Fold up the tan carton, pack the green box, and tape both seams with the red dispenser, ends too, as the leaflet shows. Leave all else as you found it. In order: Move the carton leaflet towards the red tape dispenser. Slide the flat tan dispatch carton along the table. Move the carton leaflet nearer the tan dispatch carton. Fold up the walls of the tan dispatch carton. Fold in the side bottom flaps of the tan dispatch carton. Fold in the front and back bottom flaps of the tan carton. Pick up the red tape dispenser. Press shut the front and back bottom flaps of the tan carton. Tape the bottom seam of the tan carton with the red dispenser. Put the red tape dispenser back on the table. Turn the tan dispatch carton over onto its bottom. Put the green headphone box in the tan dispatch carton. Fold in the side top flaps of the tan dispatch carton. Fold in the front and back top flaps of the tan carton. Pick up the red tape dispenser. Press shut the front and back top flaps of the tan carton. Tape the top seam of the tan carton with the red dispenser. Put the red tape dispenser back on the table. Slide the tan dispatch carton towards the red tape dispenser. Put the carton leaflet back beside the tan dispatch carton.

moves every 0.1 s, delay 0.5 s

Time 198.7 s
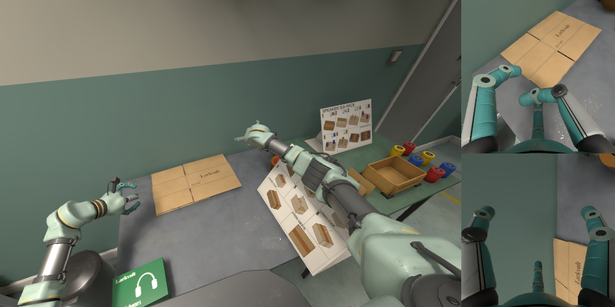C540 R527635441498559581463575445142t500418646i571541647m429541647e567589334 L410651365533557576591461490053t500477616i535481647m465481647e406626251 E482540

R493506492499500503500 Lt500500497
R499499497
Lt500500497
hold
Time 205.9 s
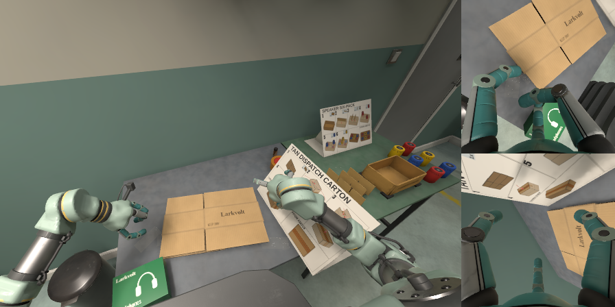C540 R546633364499572569428547449124t500431647i561535647m439535647e600622291 L430647336545583533588452500052t500477613i535481647m466481647e393617249 E482540

R532452500482504516500t500508500i497498500m503498500e529448508
R535453498480504517500t500499500i496498500m503498500e526450504
R538457497479504518500t500507500i485491498m515491498
R544467498477504519500t500502500i499500500m502499500 Lt500500497
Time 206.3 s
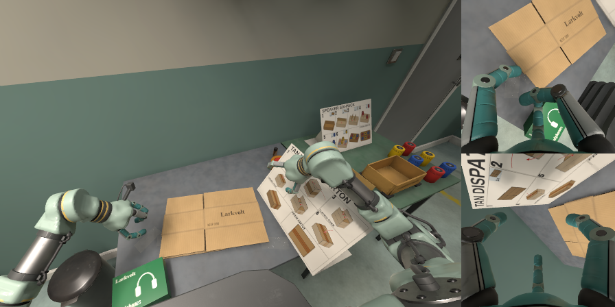C540 R556621369487582556420524445103t500437647i549528647m449529647e610608298 L430647335545583533588452500052t500477616i535481647m466481647e392617249 E482540

R549480500476503518500t500504500i502501500
R553499501476503516500 Lt500500497
R554516500477502513500m497502500
R551531497479502510500
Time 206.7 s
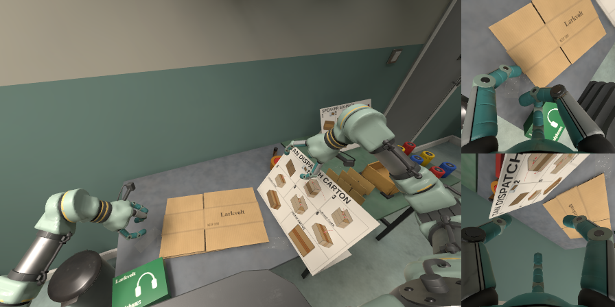C540 R567605369473589538415496447093t500443647i546526647m454527647e622590300 L430647335545583533588452500052t500477615i535481647m466481647e392617249 E482540

R546536494482502507500 Lt500500501
R530527494488502504500
Lt500500502
R503502497 Lt500500502
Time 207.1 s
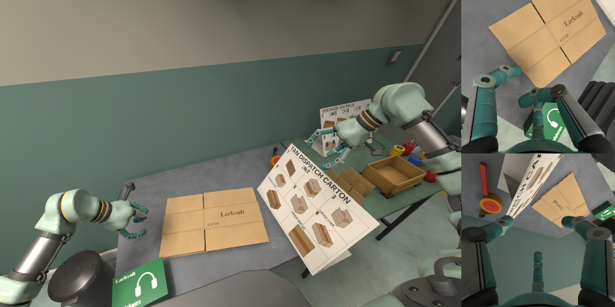C540 R583600369455588514417465456088t500447647i544526647m456526647e628576299 L430647336545583533588452500052t500477612i535481647m466481647e392617249 E482540

Lt500500502
Lt500500503
hold
hold
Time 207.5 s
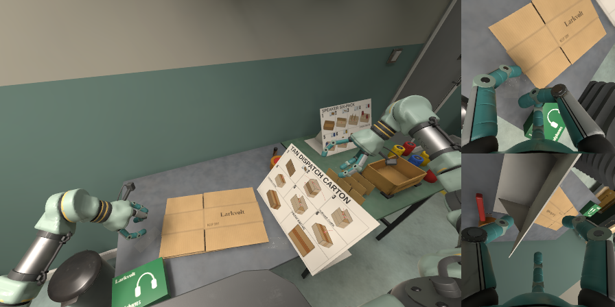C540 R598611367447585497421449467089t500447647i545526647m455526647e627575300 L430647335545583533588452500052t500477613i535481647m466481647e392617249 E482540

Rt500499500i489494500m511494500
Lt500500499
Lt500500498
Lt500500499
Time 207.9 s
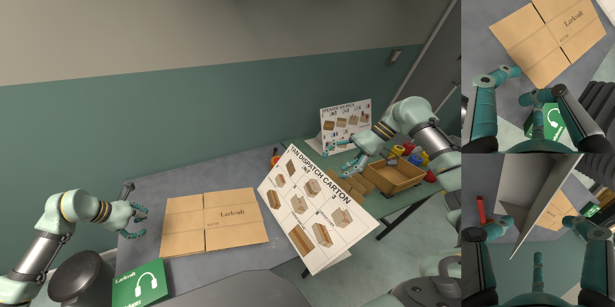C540 R598611367447585497420449467089t500447647i545526647m455526647e627576300 L430647335545583533588452500052t500477616i535481647m466481647e392617249 E482540

Lt500500499
Lt500500497
hold
hold
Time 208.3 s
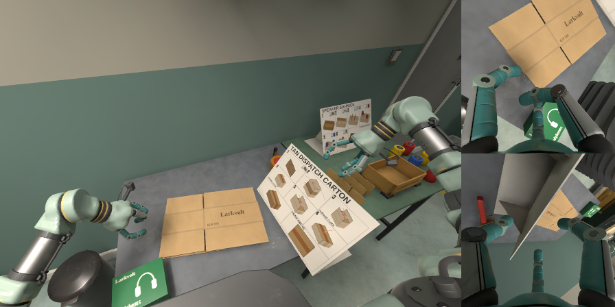C540 R598611367447585497420450467076t500446647i537521647m463521647e627576300 L430647335545583533588452500052t500477616i535481647m466481647e392617249 E482540

Lt500500499
hold
hold
Lt500500501
hold
R499498497 Lt500500502
R498498497 Lt500500502
Lt500501503
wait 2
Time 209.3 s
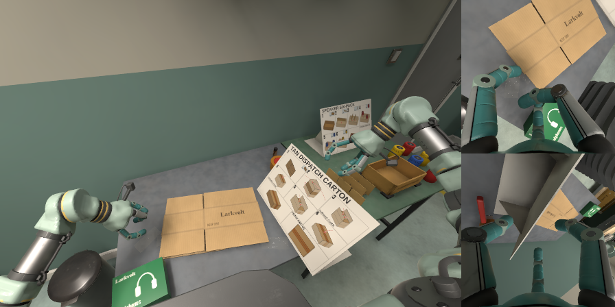C540 R598611367447585497420450467073t500446647i534520647m466520647e627576300 L430647335545583533588452500052t500476613i535481647m466481647e392617249 E482540

R494510498e494513502 Lt500500501
R488522497
R482533497 Lt500500499
R480534497 Lt500500498
R481532498
